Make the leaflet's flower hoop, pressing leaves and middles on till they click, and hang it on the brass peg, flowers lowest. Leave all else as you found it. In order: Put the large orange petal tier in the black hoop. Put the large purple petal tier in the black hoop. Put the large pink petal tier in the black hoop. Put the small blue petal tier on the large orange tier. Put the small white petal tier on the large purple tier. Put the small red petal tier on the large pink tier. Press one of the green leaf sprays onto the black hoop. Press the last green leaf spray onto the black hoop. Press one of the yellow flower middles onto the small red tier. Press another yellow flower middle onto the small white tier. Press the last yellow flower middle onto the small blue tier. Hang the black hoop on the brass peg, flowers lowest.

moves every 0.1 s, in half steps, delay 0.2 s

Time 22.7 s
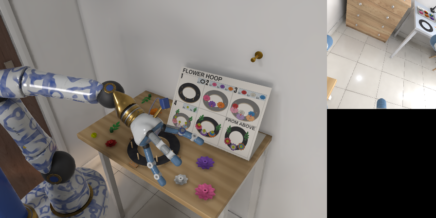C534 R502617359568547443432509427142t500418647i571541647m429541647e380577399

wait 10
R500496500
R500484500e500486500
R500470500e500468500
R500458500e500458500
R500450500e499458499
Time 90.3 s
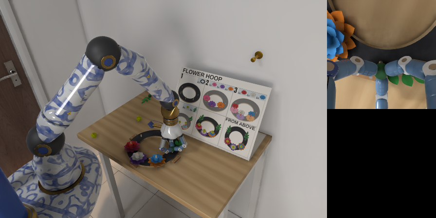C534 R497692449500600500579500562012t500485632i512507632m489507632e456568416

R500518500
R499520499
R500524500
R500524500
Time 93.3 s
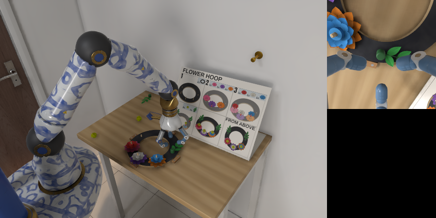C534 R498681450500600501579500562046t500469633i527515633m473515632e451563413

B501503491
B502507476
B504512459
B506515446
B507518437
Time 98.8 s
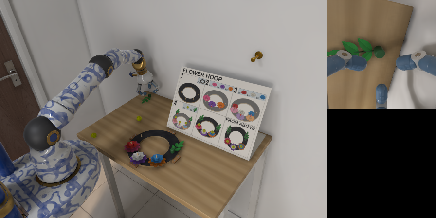C534 R469686570518596522584473548046t500469632i527515633m473516632e431606482

R500530509t500504500i495499500m504497500
R503530508t500505500i495499500m504498500
R503526506496502503500i495500500m504498500
R506524505t500504500i495500500m504498500
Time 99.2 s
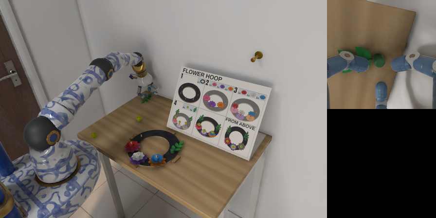C534 R468691572518596523584473548035t500473632i522510632m478513632e431609483

R507518504t500503500i495501500m504498500
R505514503t500503500i495501501m504498500
Rt500504500i495502501m504498500
Rt500504500i495502501m504498500
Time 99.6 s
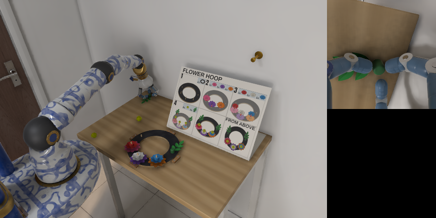C534 R468694573518596524583472548024t500478632i516504632m482510633e431613484

Rt500504500m504497500
Rt500499500i499504500m504497500
Rm504497500
Rm504498500
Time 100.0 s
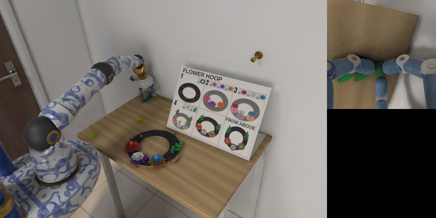C534 R468694573518596523583473548016t500481633i513503633m487507633e431614485

Rm502499500
Rt500505498i494501497m504498496
hold
Ri493501498m504498497
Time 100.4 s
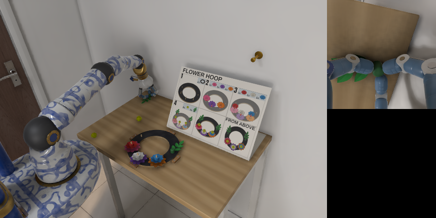C534 R468694573518596523583473548015t500480632i513503632m489506633e431614485

R504502497
R504482497
R505458494496500503500i495501498
R501440485496490500500t500504498m505497497
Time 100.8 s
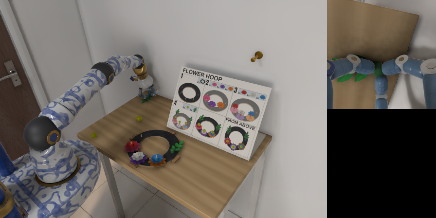C534 R468694573518596522583473548013t500481632i512503632m489506632e431614485

R498440474494478499500t500505497i495500496m506497496
R495464466492470498500i494498496
R496486460492466498500t500505497i493497495m507496495
R494498459492464498500i493496495m508495494e524458467
